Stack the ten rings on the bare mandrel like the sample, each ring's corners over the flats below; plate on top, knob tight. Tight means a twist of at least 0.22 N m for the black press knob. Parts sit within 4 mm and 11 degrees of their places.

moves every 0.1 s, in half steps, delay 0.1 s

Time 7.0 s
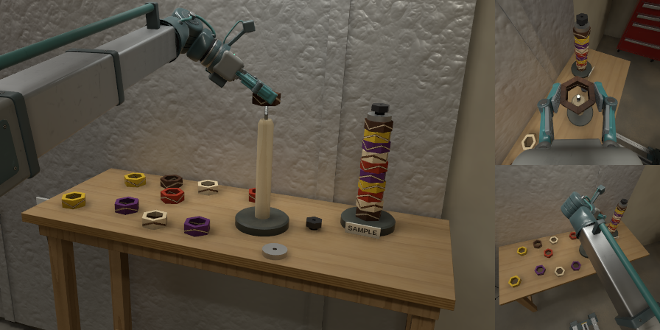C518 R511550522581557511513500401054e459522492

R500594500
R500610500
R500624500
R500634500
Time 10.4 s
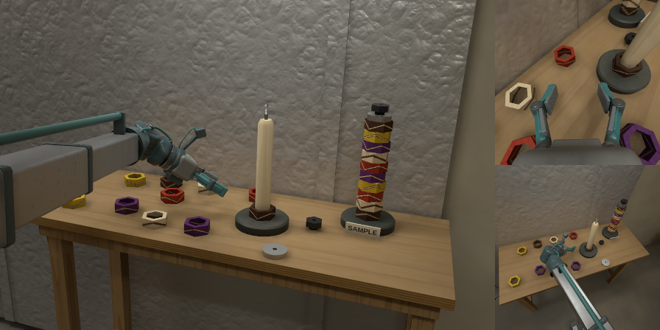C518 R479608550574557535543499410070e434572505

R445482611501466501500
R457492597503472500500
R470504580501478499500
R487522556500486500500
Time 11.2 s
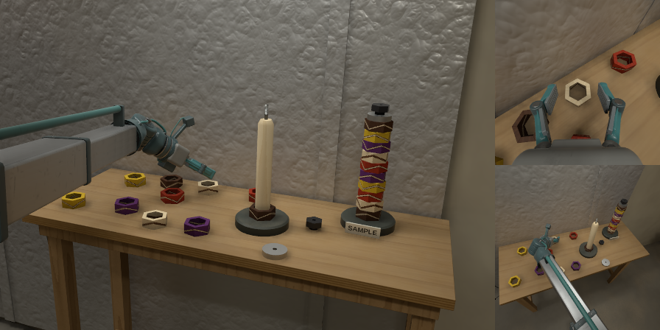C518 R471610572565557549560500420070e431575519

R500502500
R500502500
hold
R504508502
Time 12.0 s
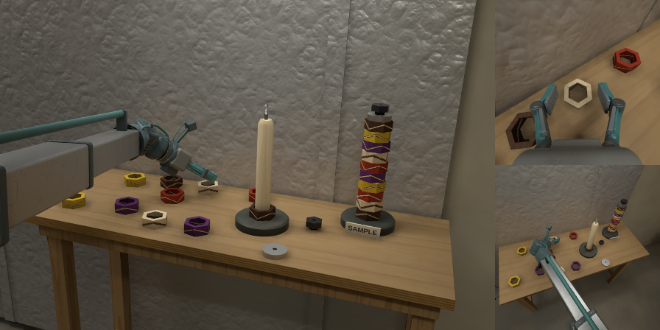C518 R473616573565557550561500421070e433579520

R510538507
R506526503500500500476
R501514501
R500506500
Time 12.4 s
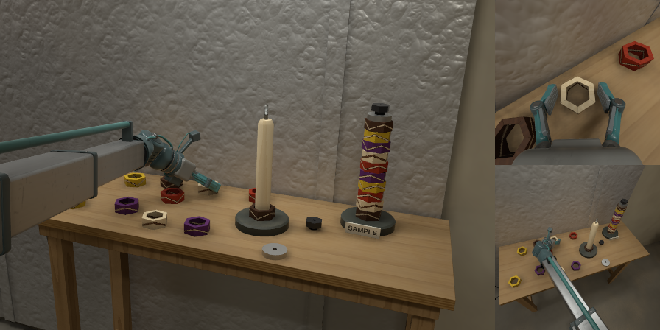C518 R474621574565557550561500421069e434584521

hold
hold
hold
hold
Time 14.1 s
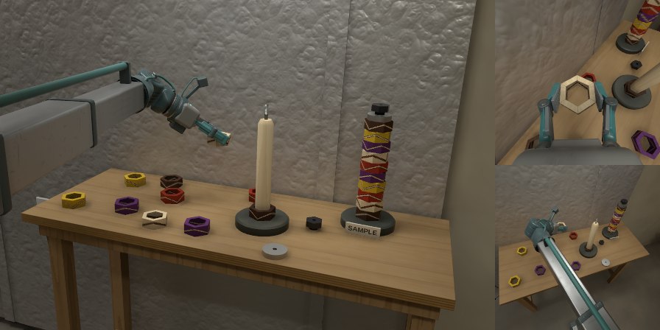C518 R484577560580556522527500404055e436543523

R540384441499546499500
R542386439500546497500
R545392434500546497500
R551402426499546499500
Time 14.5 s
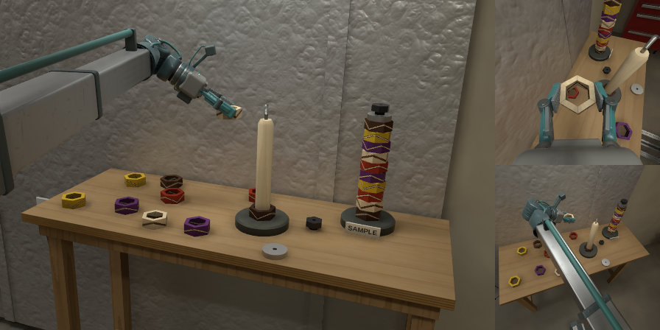C518 R491558550583556500501500400055e441526525

R558422416500546500500
R566444409500544503500
R570472402501540501500
R572492404500534503500
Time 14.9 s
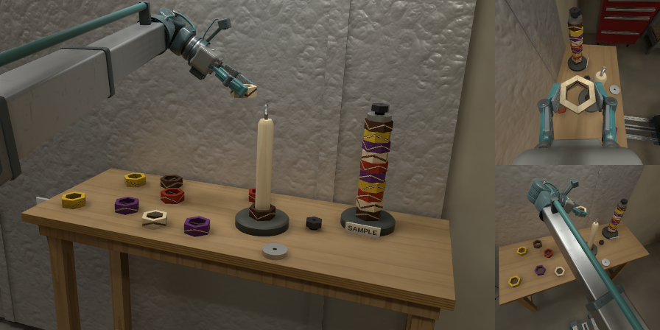C518 R500545536580556479475500403055e453516523

R558506419501522501500
R543508441501512501500
R523506465
hold
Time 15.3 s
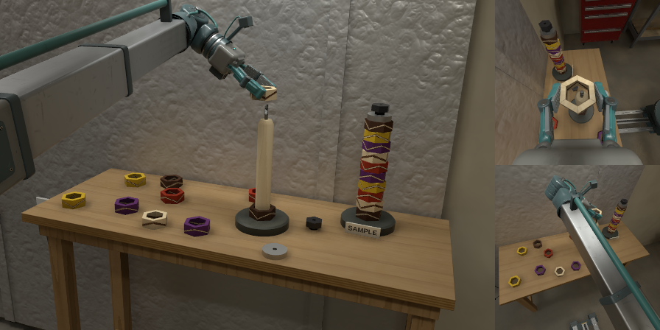C518 R510545523576557470463500407055e461516516

hold
hold
hold
R500520500
R500540500
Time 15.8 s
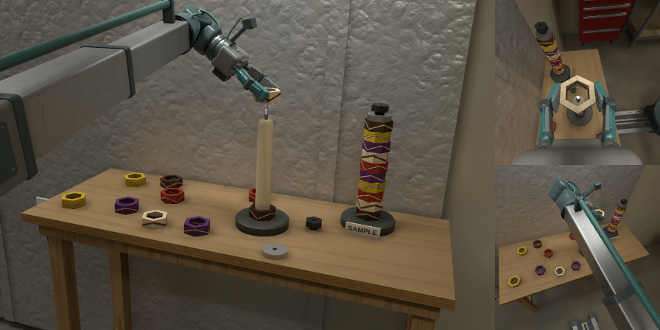C518 R511546522576557469462500407055e462517515

R500564500
R501576501
R500588500
R500598500
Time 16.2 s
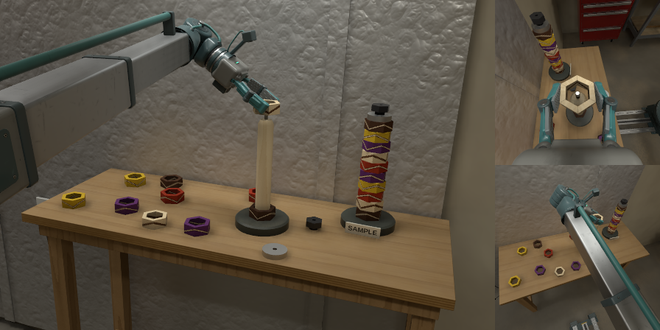C518 R511556522576557469462500407055e462528515

R500612500
R500624500
R500632500
R500634500
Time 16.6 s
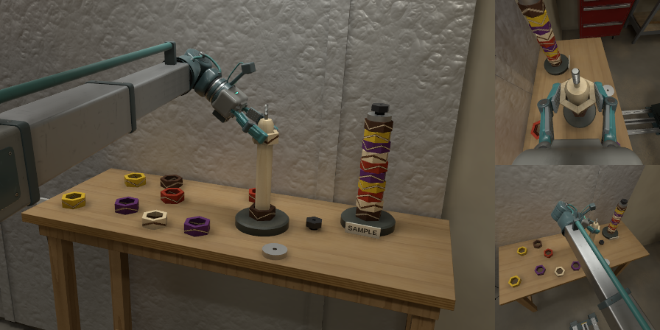C518 R511578522576557469462500407055e462546515

R500632500
R500630500
R500618500
R500598500
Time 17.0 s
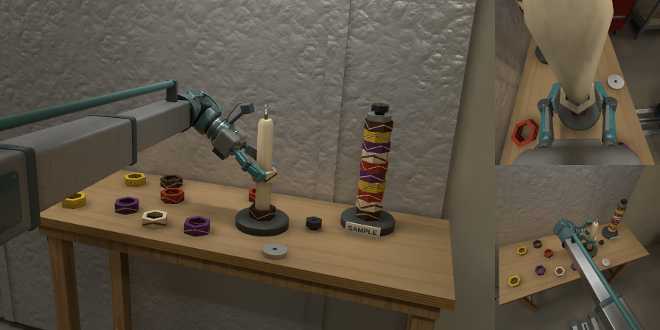C518 R511600522576557469462500407055e462565515

R500570500
R499546499
hold
R499508499500500500515
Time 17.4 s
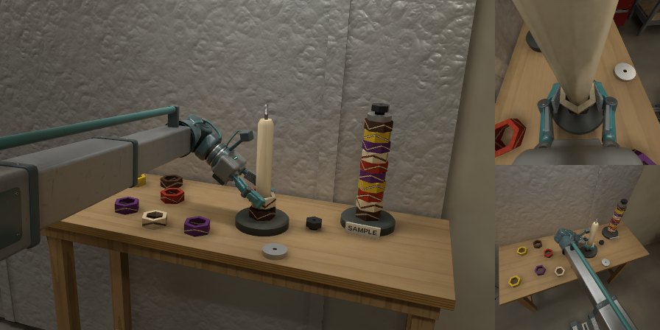C518 R511610522576557469462500407055e462574515

R500502500
hold
hold
hold
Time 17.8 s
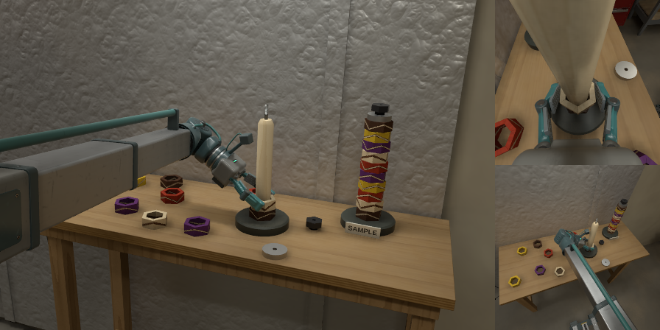C518 R511610522576557469463500407070e462574515

hold
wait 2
R480500508
R458500517
R432500530
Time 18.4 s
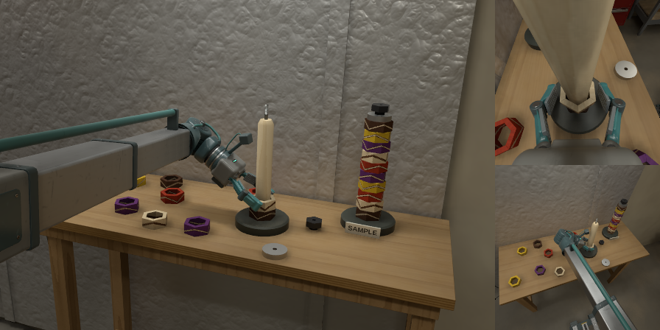C518 R508610523576557469463500407070e460574516

R424498538500496500500
R437498547500488500500
R460496551500478500500
R482494557500468500500
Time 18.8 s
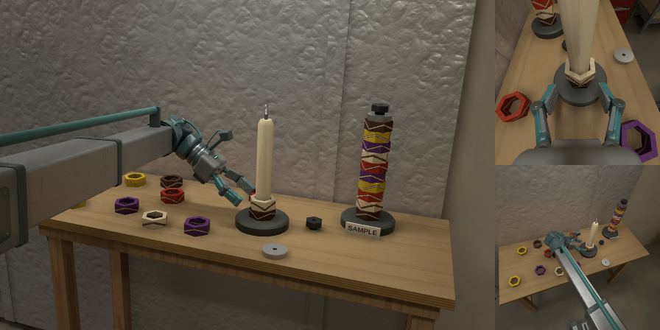C518 R497609531578557475470500405070e449574520

R495492562499460499500
R502490567499454499500
R506490568500452497500
R509492565501452499500
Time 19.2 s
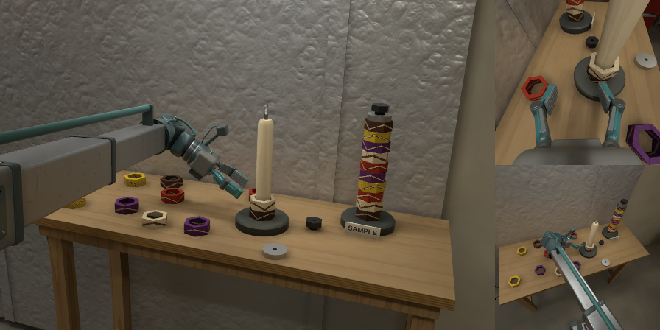C518 R497608542583556496495500400070e447573520

R509492563501452499500
R512490557500452500500
R514490550500452500500
R515490543501452501500
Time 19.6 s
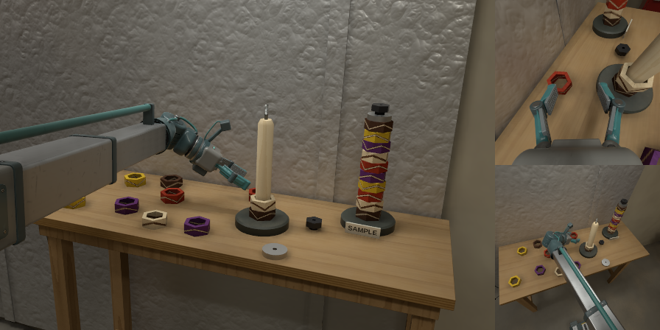C518 R499606552581556519523500403070e449572517

R517492539501452501500
R518498535500456503500
R523508531499462501500
R526524525499472501500
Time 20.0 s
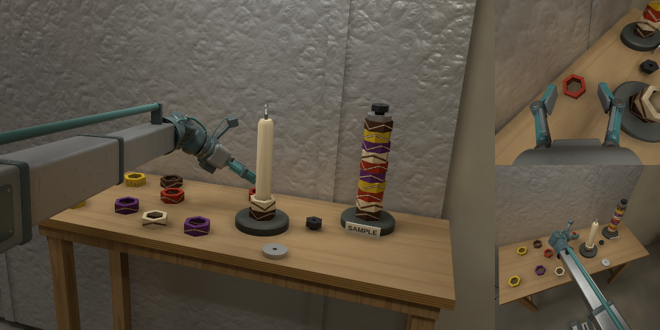C518 R502606557574557536544500410070e455571512

R523534519500482500500
R515528513
hold
hold
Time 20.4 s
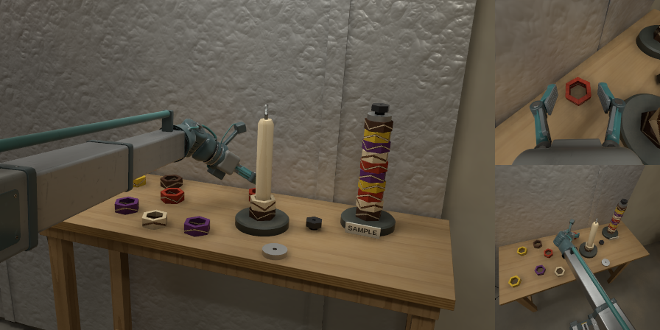C518 R505611560571557541551500414070e459575512

hold
R508516503
R517530509
R524546514
R524550514
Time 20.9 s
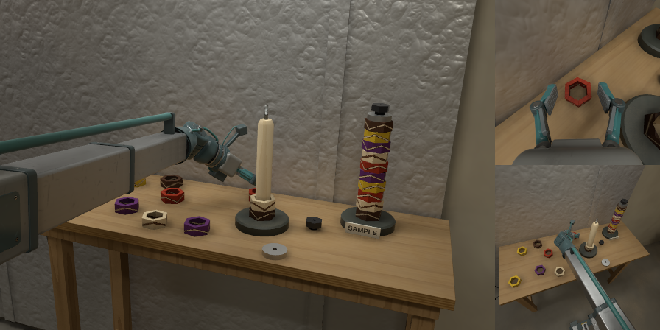C518 R508615561571557541551500414070e462578513

R517542509
R510532505500498500476
R503520503
hold
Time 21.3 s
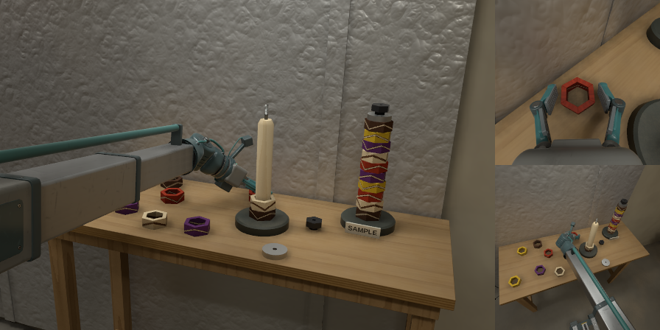C518 R510621562570557542551500414070e464584514

hold
hold
hold
hold
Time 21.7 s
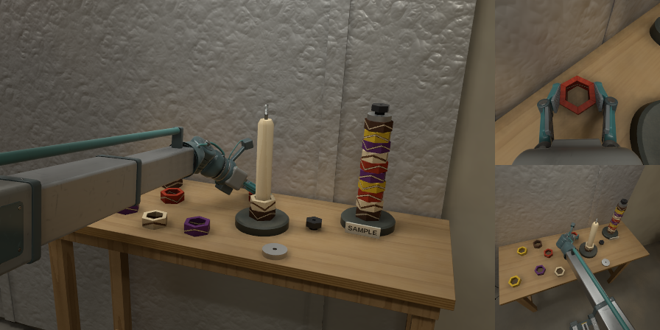C518 R510621562570557542551500414055e464584514

hold
R500478500
R499452499500502500500
R499414496
R496388493500504500500
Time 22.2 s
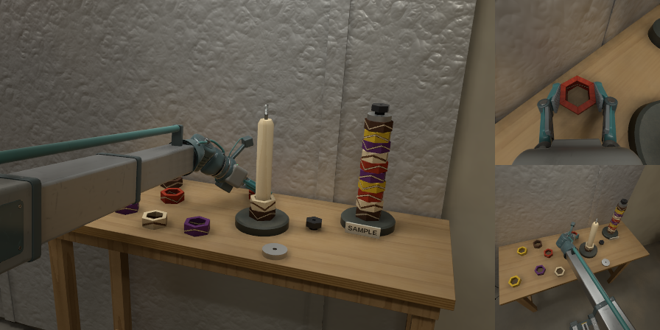C518 R510617562571557542551500414055e464579514

R496370490500508500500
R493364487499512499500
R495360488499514499500
R495360488500514497500
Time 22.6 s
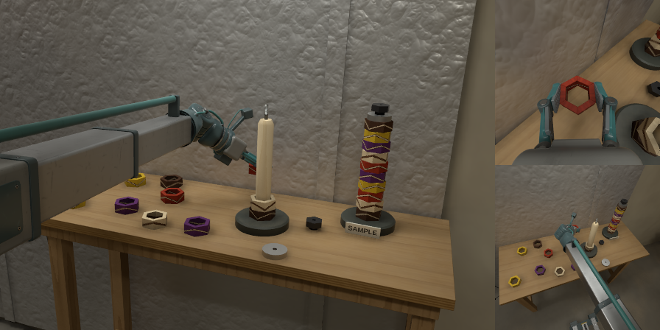C518 R509595560572557538547499412055e461559515

R497360491500516497500
R499360490500516497500
R502362485499516499500
R507364475497516497500
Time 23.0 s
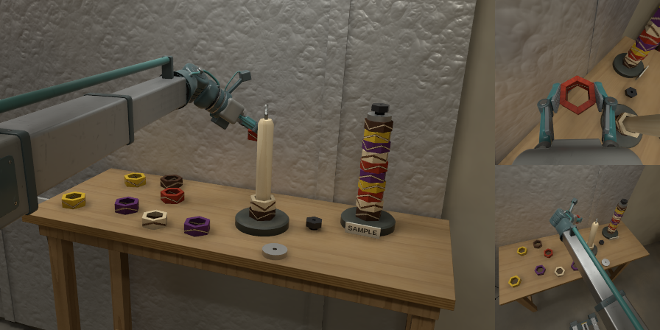C518 R508569558577557531538499407055e459538516

R510374455497516497500
R511388435499518499500
R512412407500520500500
R514436386501522501500
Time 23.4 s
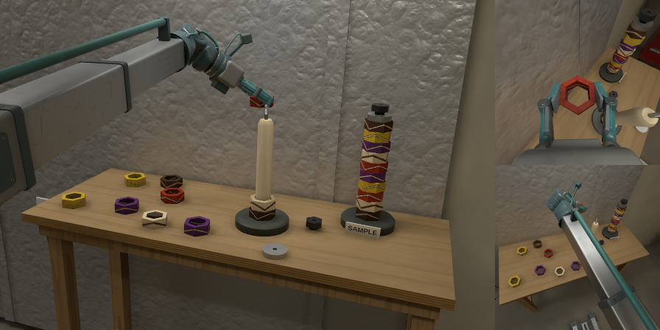C518 R510549549580556522529498404055e459520512

R509466372501524501500
R505488373503524503500
R498502392503518503500
R499506419
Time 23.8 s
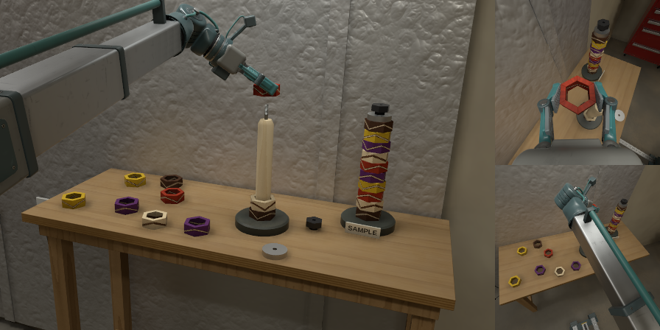C518 R511545530581557514517499401055e459516497

R499506455
R501504480500502500500
hold
hold
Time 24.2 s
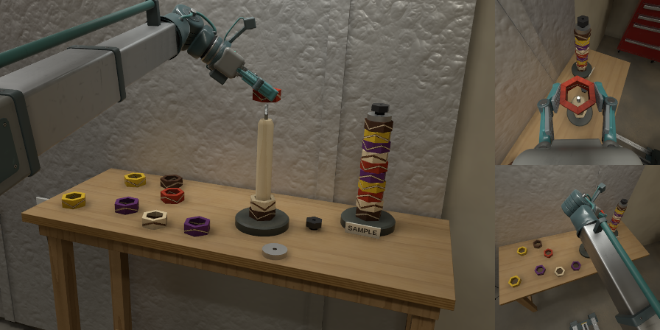C518 R511546522581557511514500401055e459517491

hold
hold
R500520500
R500544500
R500568500
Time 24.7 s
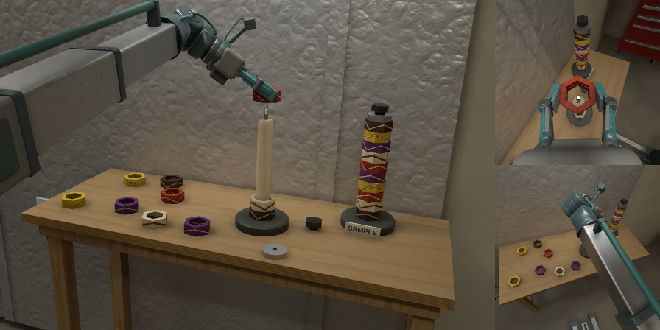C518 R511547522581557511514500401055e459519492

R500582500
R500596500
R500610500
R500624500
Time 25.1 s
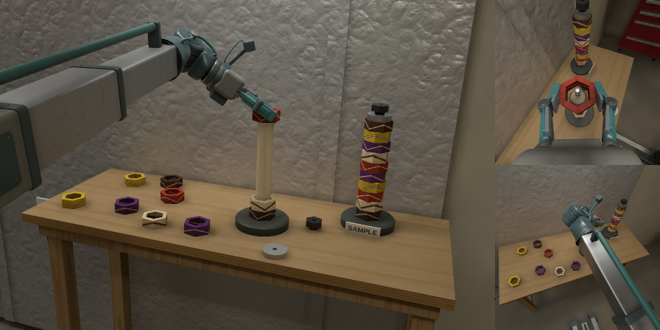C518 R511564522581557511514500401055e459533491

R500634500
R499642499
R499640499
R499628499
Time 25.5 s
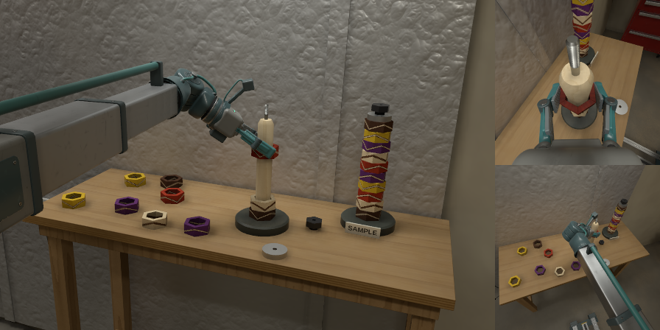C518 R511587522581557511514500401055e459554491

R500610500
R500580500
R500552500
R500526500
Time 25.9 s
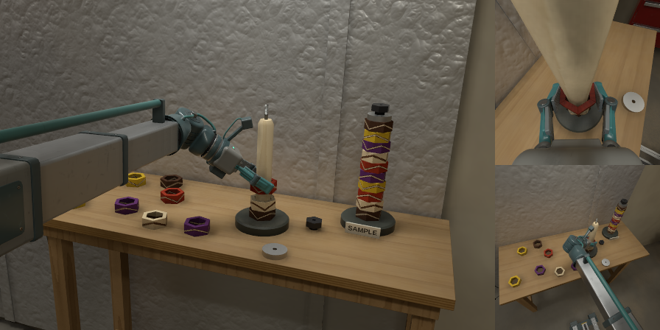C518 R511602522581557511514500401055e459567491

R500510500500500500515
R500502500
hold
hold
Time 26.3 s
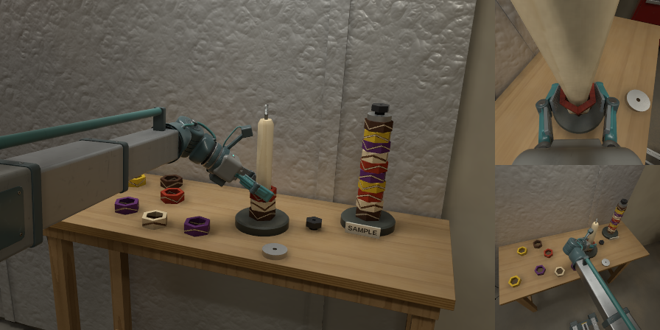C518 R511604522581557511514500401068e459569491

hold
hold
R477500496
R451500494
R418500494500498500500
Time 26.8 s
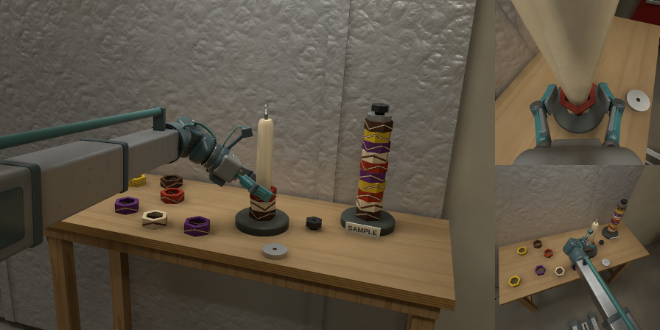C518 R508604522581557511514500401070e456568491

R398500502500494500500
R386500524500486500500
R378500550500478500500
R378500572500472500500
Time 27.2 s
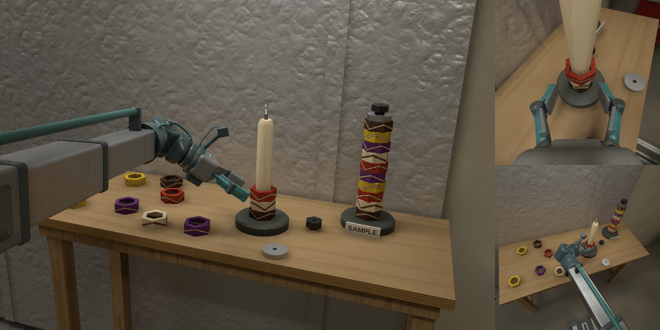C518 R490604524580557517520500402070e441568490

R379500582500468500500
R381500586500466500500
R381498586500466500500
R382498587500466500500
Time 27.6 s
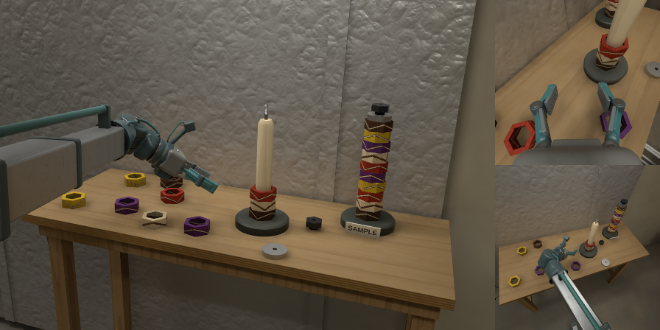C518 R470604538576557531538500408070e425569496

R383498589500464500500
R382500590501464501500
R383502589500464503500
R383502589499464501500
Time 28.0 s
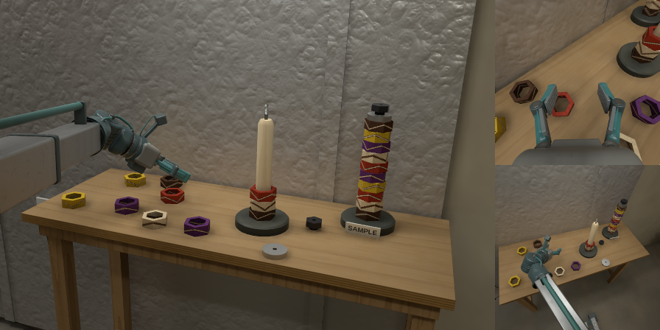C518 R450604554568557546556500417070e411568502

R383502589500464500500
R382504590500464500500
R385506590501466501500
R395512587501468501500
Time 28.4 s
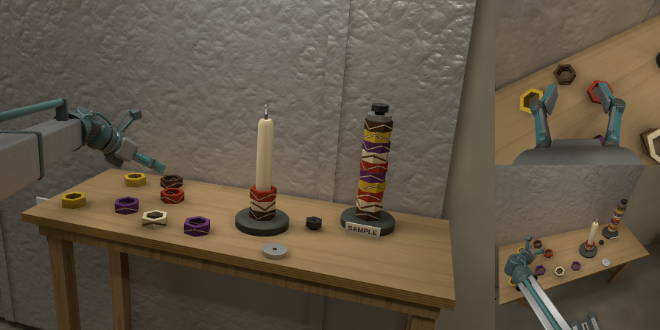C518 R433604567558557557570500429070e399569510

R411520580500472500500
R441532563500478500500
R469538545500486500500
R491530525
